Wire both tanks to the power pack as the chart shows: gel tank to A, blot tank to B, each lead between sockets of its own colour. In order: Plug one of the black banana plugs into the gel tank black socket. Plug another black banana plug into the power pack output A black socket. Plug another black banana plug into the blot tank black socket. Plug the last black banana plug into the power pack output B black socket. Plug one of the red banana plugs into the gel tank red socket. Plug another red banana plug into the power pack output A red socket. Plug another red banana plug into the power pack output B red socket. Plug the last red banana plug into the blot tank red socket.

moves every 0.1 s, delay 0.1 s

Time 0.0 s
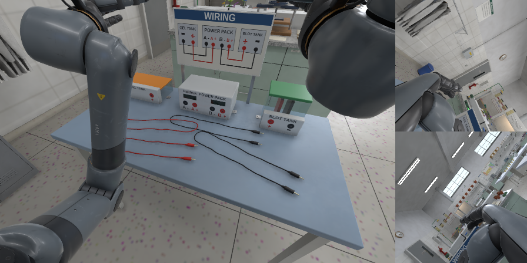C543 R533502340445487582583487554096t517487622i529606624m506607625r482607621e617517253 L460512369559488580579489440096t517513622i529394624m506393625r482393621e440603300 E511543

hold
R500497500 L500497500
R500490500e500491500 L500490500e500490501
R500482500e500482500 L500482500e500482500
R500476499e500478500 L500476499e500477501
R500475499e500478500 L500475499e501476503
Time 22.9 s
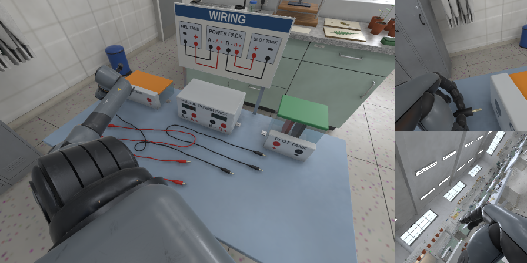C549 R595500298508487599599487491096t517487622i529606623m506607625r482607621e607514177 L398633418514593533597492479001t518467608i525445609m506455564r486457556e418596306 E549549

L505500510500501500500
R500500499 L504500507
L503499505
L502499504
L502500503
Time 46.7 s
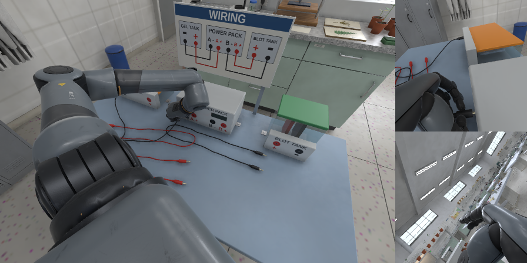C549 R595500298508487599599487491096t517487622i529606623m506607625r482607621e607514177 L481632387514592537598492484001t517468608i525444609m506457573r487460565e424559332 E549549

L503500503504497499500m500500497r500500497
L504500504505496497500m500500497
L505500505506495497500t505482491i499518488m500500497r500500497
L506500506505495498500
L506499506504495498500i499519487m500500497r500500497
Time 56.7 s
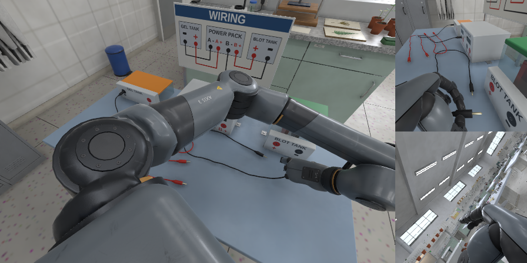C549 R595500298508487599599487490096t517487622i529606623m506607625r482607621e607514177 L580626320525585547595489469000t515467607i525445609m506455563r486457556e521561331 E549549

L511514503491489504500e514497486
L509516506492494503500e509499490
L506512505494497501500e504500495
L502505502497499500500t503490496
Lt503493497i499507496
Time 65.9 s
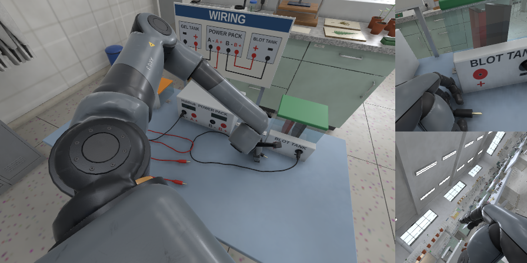C549 R595500298508487599599487491096t517487622i529606623m506607625r482607621e607515177 L561644345536592484479491403012t517473607i526434609m506456575r487460567e475540350 E549549

Li500504500
Lt500498500i500504500
Li500504500
Lt500498500i500504500
Lt500498501i500504501
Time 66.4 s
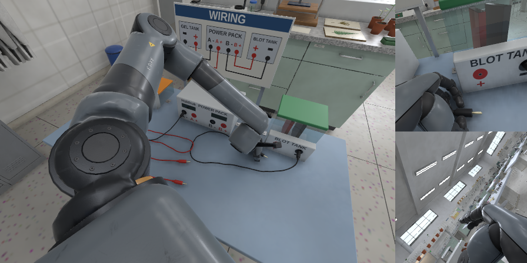C549 R595500298508487599599487491096t517487622i529606623m506607625r482607621e607515177 L561644345536592484479491403005t518469607i525440608m506456575r487460567e475540350 E549549

Lt500497501i500504501
Lt500499500i500501499
Lt500495498i499506497m500500498r500500498
Lt501491496i499509494m500500497r500500497
L500499501t501490496i499510495
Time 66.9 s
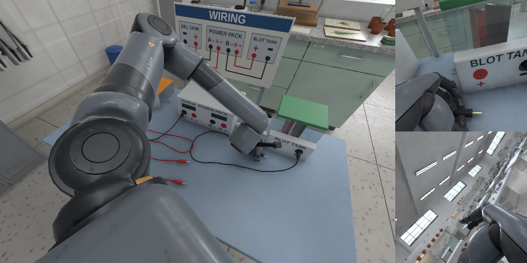C549 R595500298508487599599487491096t517487622i529606623m506607625r482607621e607515177 L561644345536592484479491403002t518468607i525443609m506456575r487460566e475540350 E549549

L498489501500498500500m500500497r500500497
L494477501500495500500t501492497i499507496m500500497r500500497
L488469502500490499500t501495498i499504498m500500497
L481467503500485499500m500500497r500500497
L478469504500482499500t502494498i500505498m500500497
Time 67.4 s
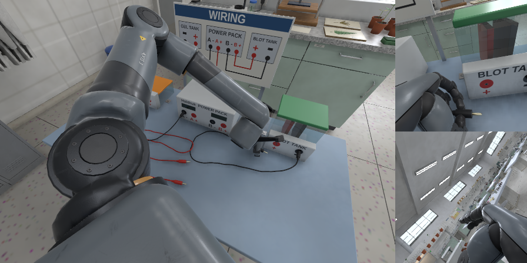C549 R595500298508487599599487491096t517487622i529606623m506607625r482607621e606515177 L558635345537592487487491401000t516467607i525445608m506456570r487460562e470536349 E549549

L478472504500481499500t502493497i500506497m500500497r500500497
L478473504499481499500t502492497i499507496m500500497r500499497e486487494
L478474504499481499500t502491496i499508495m500500497e486488494
L478476504500481500500t502490496i499509495
L478480504500481500500m500499498r500499499
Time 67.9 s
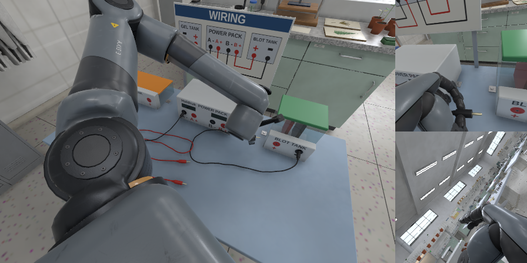C549 R595500298508487599599487491096t517487622i529606623m506607625r482607621e606515177 L546619348542591501521491403000t516467607i525445608m506456565r487459558e459529346 E549549

L478483504500481499500
L478487505500480499500r500498499
L478492505501480500500
L479495504501481500500
L479499504500481500500
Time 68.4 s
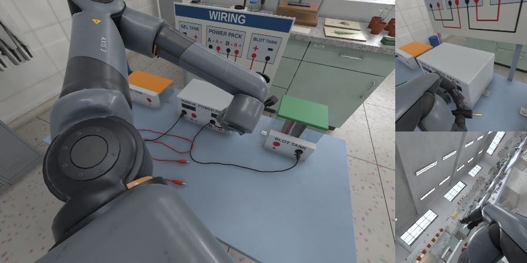C549 R595500298508487599599487491096t517487622i529606623m506607625r482607621e607515177 L534611351540590516555491417000t516467607i525445608m506455563r486457556e454527344 E549549

L479503504500481499500
L479508505501481499500t502491497i499508496
L478511505501481500500t502492497i499507497
L479515504501481500500t502496498i500504498
L479517504501481500500
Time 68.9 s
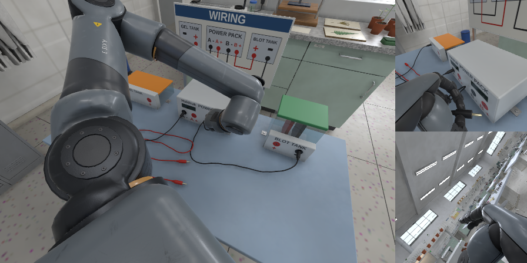C549 R595500298508487599599487491096t517487622i529606623m506607625r482607621e607515177 L522613354533589530580490441000t516467607i525445609m506455563r486457556e453529344 E549549

L479518504500481500500e506505503
L479519504500481500500t502495498
L481522506500481500500
L483525508498483501500
L489526510495488502500
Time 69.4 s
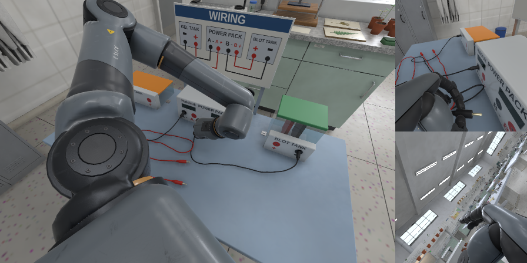C549 R595500298508487599599487491096t517487622i529606623m506607625r482607621e607515177 L510624357520589541596490473001t516467607i525445609m506455563r486457556e456533346 E549549

L497523510494493502500
L500514507496497502500t502494498
hold
hold
hold
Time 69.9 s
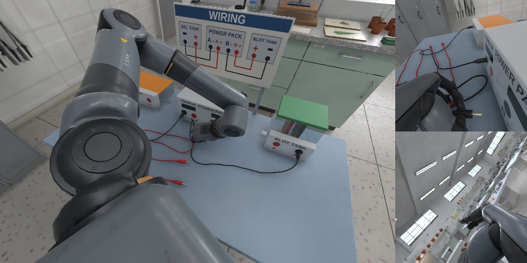C549 R595500298508487599599487491096t517487622i529606623m506607625r482607621e606515177 L507634360512592537599492487001t517467607i525444609m506455563r486457556e459537348 E549549

Lt501495498
hold
L501500502499499500500
L503499508496496501500
L505499513494493501500
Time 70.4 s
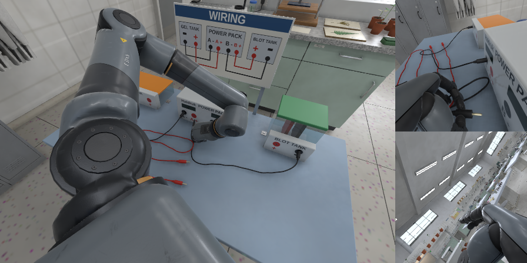C549 R595500298508487599599487491096t517487622i529606623m506607625r482607621e607515177 L507634361512592537599492487001t516467607i525444609m506455563r486457556e459537348 E549549

L505499514494494501500
L504500510495496501500
L502500505498498500500
hold
hold
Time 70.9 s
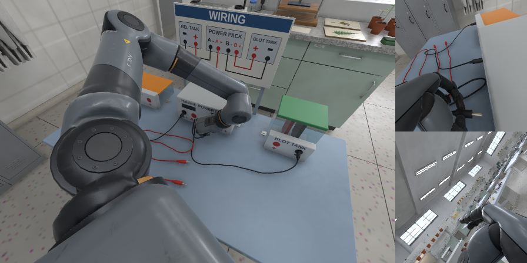C549 R595500298508487599599487491096t517487622i529606623m506607625r482607621e607515177 L509634366507595529600493496001t516467607i525444609m506455563r486457556e461538348 E549549

hold
L502499503
L504499505501500501500
L504500506
L503500506
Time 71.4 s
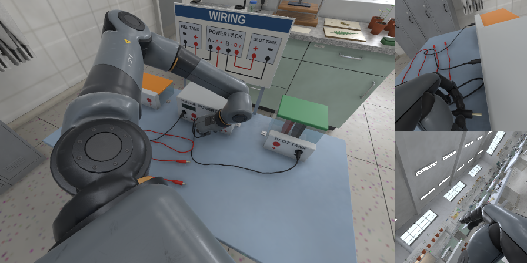C549 R595500298508487599599487491096t517487622i529606623m506607625r482607621e607515177 L510633367507595530600494496001t516467607i525444609m506455563r486457556e462538348 E549549

L502500505
L502500504
L502500503
L501500502
hold
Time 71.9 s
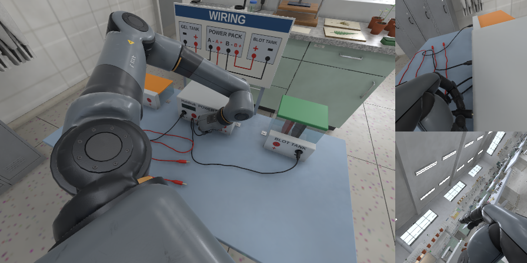C549 R595500298508487599599487491096t517487622i529606623m506607625r482607621e607515177 L511633370507595530600494496001t516467607i525444609m506455563r486457556e463539349 E549549

L500500501
hold
hold
L502500503502499499500
L504499506504497498500t502493497i499507496m500500501r500501501
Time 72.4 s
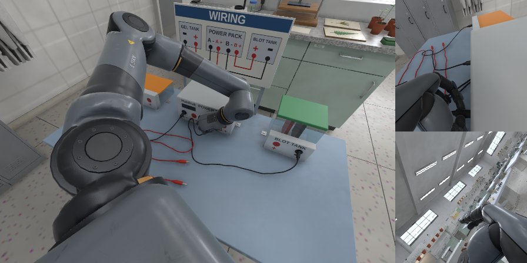C549 R595500298508487599599487491096t517487622i529606623m506607625r482607621e607515177 L512633370507595530600494496001t516467607i525444609m506455563r486457556e463539349 E549549

L506499507505497497500t502490496i499509495
L507500507506497497500t504489495i499510494
L506500508505497498500t504487494i499512493
L506499508504497499500t505486493i499514492m500500499
L506499508502497499500t506485493i499515491r500499499
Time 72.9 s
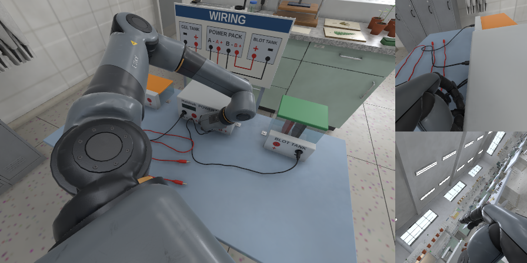C549 R595500298508487599599487491096t517487622i529606623m506607625r482607621e607515178 L514633373509592538600490501000t514465607i525445608m506455564r487458557e465539349 E549549

L506499509501498499500t507483492i499517489
L506500510
L506500510501499500500
Li499518488
L504499506
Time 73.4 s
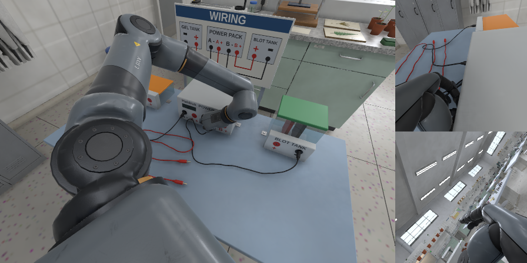C549 R595500298508487599599487491096t517487622i529606623m506607625r482607621e607515178 L515633375507591541599490505000t512463606i525444609m506455563r486457556e467540350 E549549

hold
hold
L502500502t508485492
L501501499t507491495i499512492m500501503r500501502
L500501498t504501500i500499498m500500506r500501505
Lt503510501i501490500m500502508r500503508
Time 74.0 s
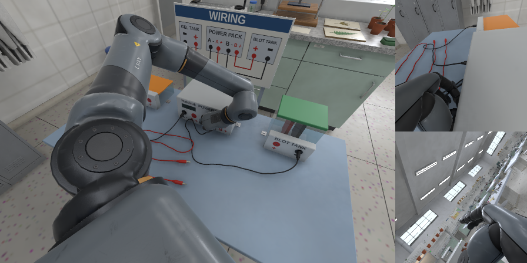C549 R595500298508487599599487491096t517487622i529606623m506607625r482607621e607515177 L515633374508591541599490505000t513463606i525444609m506456565r486457557e467540349 E549549

L500499498t502511502i501489500m500501508r500501506
L498496496t503512502i501490500m500500506r500501507e499495499
L494487494502498499500t504510501i500496500r500500506
L487479493504496499500t505507500r500501503
L473478495503490500500t503503500i500501501
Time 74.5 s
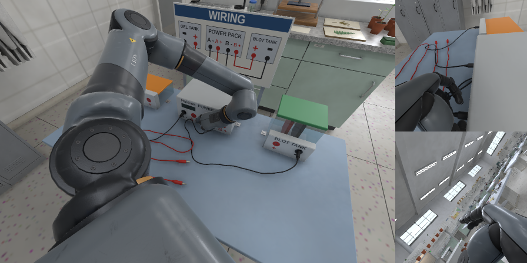C549 R595500298508487599599487491096t517487622i529606623m506607625r482607621e606515177 L513629372508590543599488506016t517477608i526432609m506456574r487460568e465538349 E549549

L461480498501484500500t500498500i500501500r500500499
L456483501500481500500t498496500i500501500r500500499
L457485503499481501500
L458487504498481501500
L458488505498481500500
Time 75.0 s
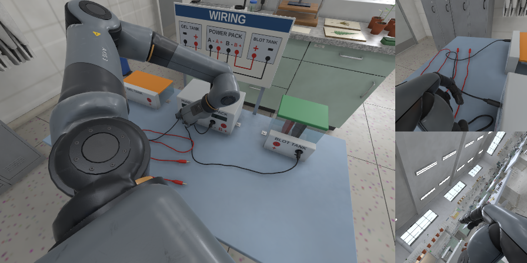C549 R595500298508487599599487491096t517487622i529606623m506607625r482607621e607515177 L491619372494589544593488535014t517475608i526433609m506456575r487460567e448533344 E549549

L457491504499481500500
L456494504499481500500
L456498505499481500500
L457501505499481500500
L457504504499481500500
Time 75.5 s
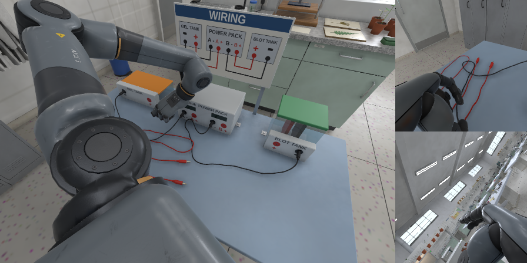C549 R595500298508487599599487491096t517487622i529606623m506607625r482607621e607515177 L467616374480590538574489566013t517475608i526433609m506456575r487460567e433531335 E549549

L457505504499481500500
L457508505499481500500
L457510505499481500500
L458512505499481499500
L457513505499481499500
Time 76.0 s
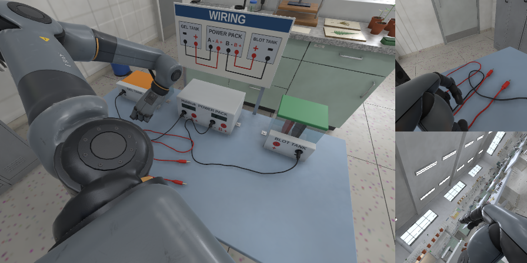C549 R595500298508487599599487491096t517487622i529606623m506607625r482607621e607515177 L443620376468591526546490588013t517475608i526433609m506456575r487460567e426531330 E549549

L457514505499482499500
L457515504499481499500
L457517504499481499500
L458517505500482500500
L465515505500485500500
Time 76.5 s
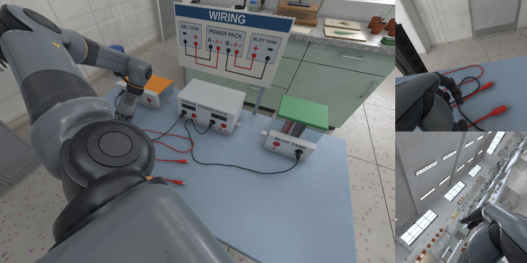C549 R595500298508487599599487491096t517487622i529606623m506607625r482607621e607515177 L419629378463592512511492599013t517475608i526433609m506456575r487460567e426532330 E549549

L474511503500489499500
L486506501500494499500
L495501500
hold
hold
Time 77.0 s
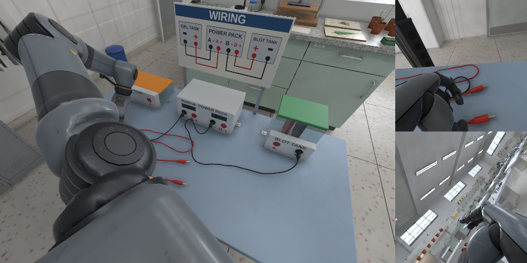C549 R595500298508487599599487491096t517487622i529606623m506607625r482607621e607515177 L410633379462592506497492600013t517475608i526433609m506456575r487460567e428536333 E549549

L491512502501500501500
L481523504501499501500
L482526504
L489523503
L495513501
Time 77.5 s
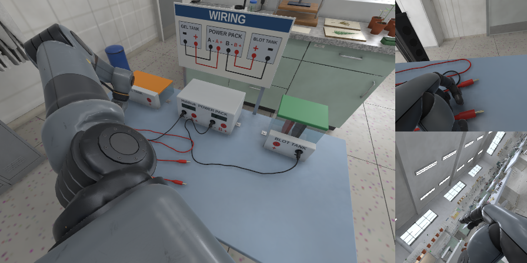C549 R595500298508487599599487491096t517487622i529606623m506607625r482607621e607515177 L403642380461592506496492600013t517475608i526433609m506456575r487460567e431541336 E549549

L499503499
L500501499500500500500i500501500
Lt501497499i500504499m500500498r500500498
Lt501494498i500506498m500500497r500500497
Lt501494498i500507498
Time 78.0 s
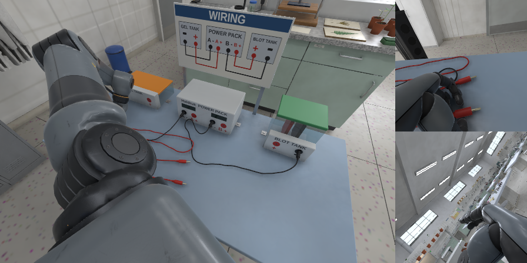C549 R595500298508487599599487491096t517487622i529606623m506607625r482607621e607515177 L403644380461592506496492600011t518473607i526436608m506456574r487460566e432544338 E549549

Lt500492498i499507498m500500497r500500497
Lt500495499m500500497r500500497
Li500503500m500500497r500500497
Lt500501501i500499501m500500497r500500497
Lt500499501i500501501m500500497r500500497
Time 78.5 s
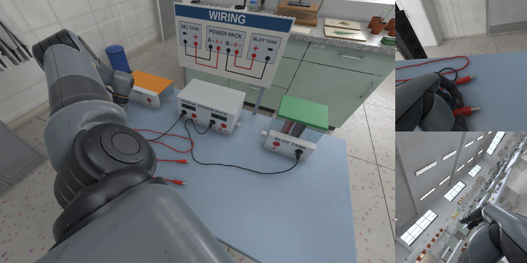C549 R595500298508487599599487491096t517487622i529606623m506607625r482607621e607515177 L403644380461592506496492600001t518467606i525442607m506456569r487460561e432544338 E549549

Lt500498500i500502500m500500497
L500501500t500497500i500503500m500500497r500499498
Lt500496499i500504499m500500497r500499498
Lt500497499i500503499m500499498
L500499500t501496499i500504498r500499499
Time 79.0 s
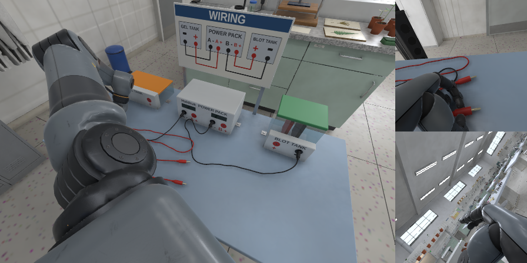C549 R595500298508487599599487491096t517487622i529606623m506607625r482607621e606515177 L403644380461592506496492600001t518466606i525443608m506456564r487459558e432544338 E549549

L501490501500503500500t501495499i500504498
L503480501500506501500t501496499r500498499
L507476502500511501500t501498499i500502499
L509478503500515501500
L510482504500517501500t501497499i500503499
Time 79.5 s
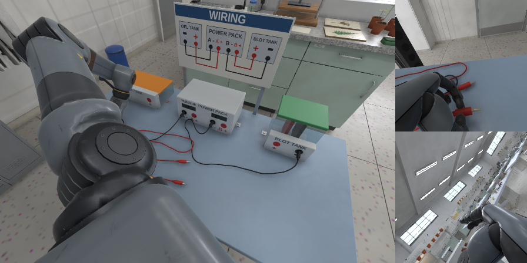C549 R595500298508487599599487491096t517487622i529606623m506607625r482607621e607515177 L405636381462592511508491599001t518466607i525443608m506455564r486457556e429538335 E549549

L510486504500518501500t501495498i500504498
L509488504500519501500t501497499
L509488504501519501500t501496498
L510488504501518501500t501495498i500505497
L510489504500517501500t501494498i500506497
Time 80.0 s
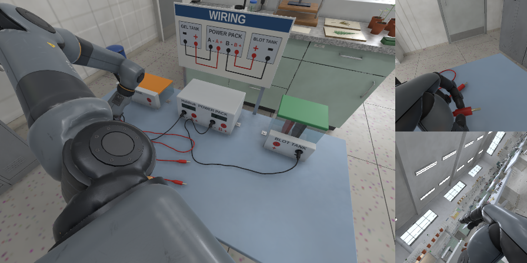C549 R595500298508487599599487491096t517487622i529606623m506607625r482607621e607515177 L410628384467591525542491590001t518466607i525443608m506455564r486457556e424532329 E549549

L510490504500518501500t501495498i500505497
L510492504501518501500t501496498i500504498
L509493504501518501500t501497499i500503499
L509494504501518501500t501498499i500502499m500500499
L510496504501518500500
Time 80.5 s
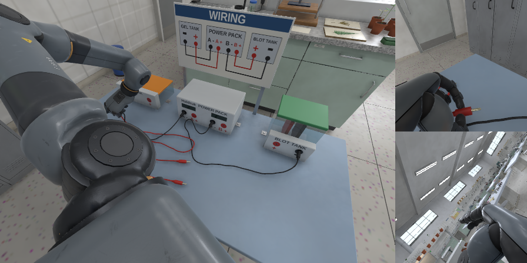C549 R595500298508487599599487491096t517487622i529606623m506607625r482607621e607515177 L416623387476590536570491570001t518466607i525443608m506455564r486457556e420528323 E549549

L510498505500518500500
L509499505500518501500
L509500505501518501500t501496499i500504498m500500501
L509501504501518500500
L509503504501518500500e494499491
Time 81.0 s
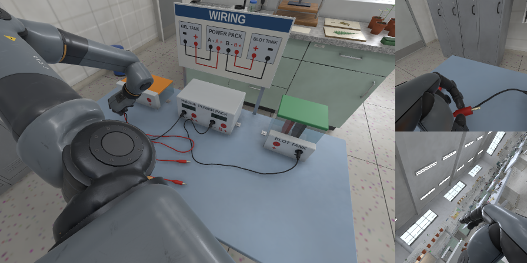C549 R595500298508487599599487491096t517487622i529606623m506607625r482607621e607515177 L421623390489590543590491542001t518466607i525443608m506455563r486457556e418526319 E549549

L509504505501519500500
L510504505501519500500
L510505505501518500500
L510507506501518500500
L510509507499518500500i500505498
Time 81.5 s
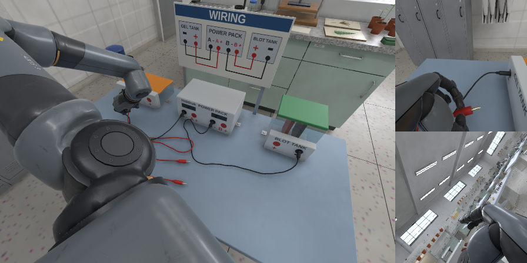C549 R595500298508487599599487491096t517487622i529606623m506607625r482607621e607515177 L427625393504589545599491508001t518466607i525443608m506455564r486457556e416525316 E549549

L511513508497517500500
L510516510496512501500t501495498i500506497
L508517510495507502500t501496499i500505498
L504511506i500504498
hold
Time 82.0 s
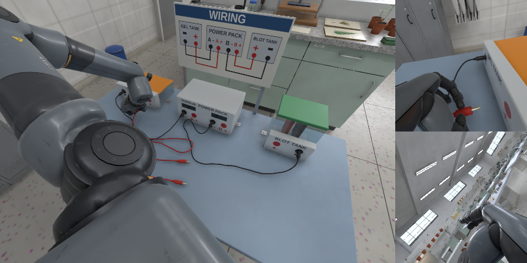C549 R595500298508487599599487491096t517487622i529606623m506607625r482607621e607514177 L432633397513592537599492486000t518466607i525443609m506455564r486457556e419526320 E549549

L499499499500500500500
hold
hold
L503500507494502502500
L506500514488503504500
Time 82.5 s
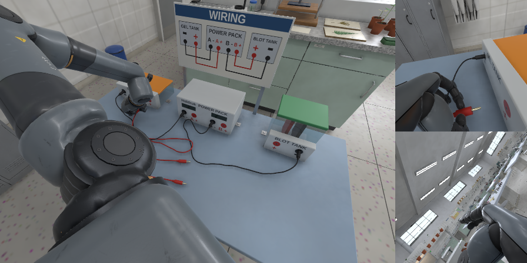C549 R595500298508487599599487491096t517487622i529606623m506607625r482607621e607515177 L432633397512593536599493486000t518466607i525443609m506455564r486457556e419527321 E549549

L508500516488503504500
L508500515492503503500
L507500512496502501500
L505500508
L502499506
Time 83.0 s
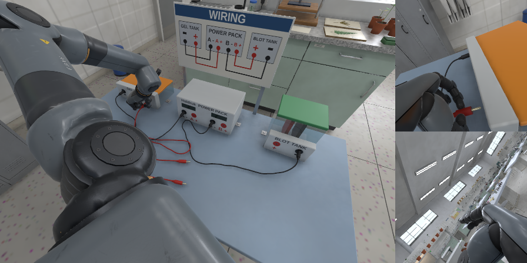C549 R595500298508487599599487491096t517487622i529606623m506607625r482607621e606514177 L436634404509597521598495482000t518466607i525443609m506455564r486457556e424530328 E549549

L502499504
L502500503
L502500503
hold
hold
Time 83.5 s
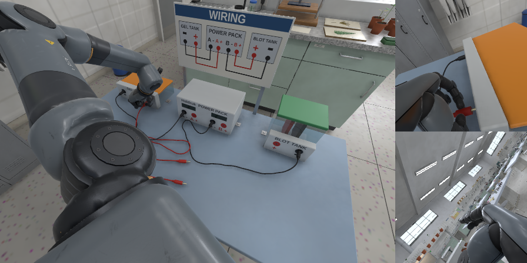C549 R595500298508487599599487491096t517487622i529606623m506607625r482607621e607515177 L437633407509597521598495482000t518466607i525443609m506455564r486457556e426531330 E549549

hold
L502500503502498499500t501495498i499507496r500501501
L505500505504495499500t501493497i499508495
L507500506505494498500t502492497
L509500507506494497500t503490496i499510493
L509499508505494498500t504489495i499512492r500499499
